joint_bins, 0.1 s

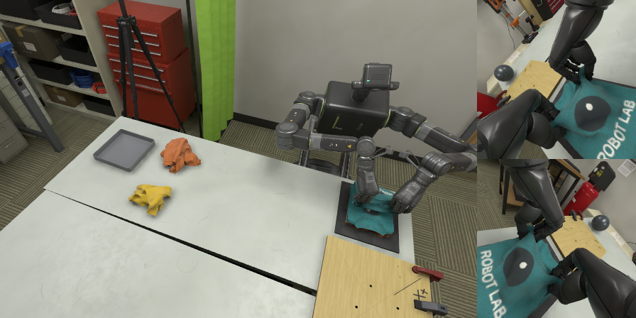R joints 114 15 -79 98 70 -83 59, 542 65 119, -6 0 -100, 91 42 -5, 6, tips 16 32 125, 23 53 127, 3 54 125, -13 49 122, -28 49 109. L joints 111 54 -75 108 87 -74 21, 552 178 118, -6 1 -100, -82 57 6, 7, tips 17 -28 124, 22 -51 126, 2 -49 126, -13 -48 121, -28 -49 109. Torso joints 101. Base. Camera 1304 -282 1026, -66 -16 -73, -25 97 2

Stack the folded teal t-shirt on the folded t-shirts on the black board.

126 128 127 127 126 130 127 1 128 128 128 128 128 128 128 128 128 128 128 128 128 128 128 126 127 127 126 126 130 127 0 128 128 128 128 128 128 128 128 128 128 128 128 128 128 128 128 128 128 128
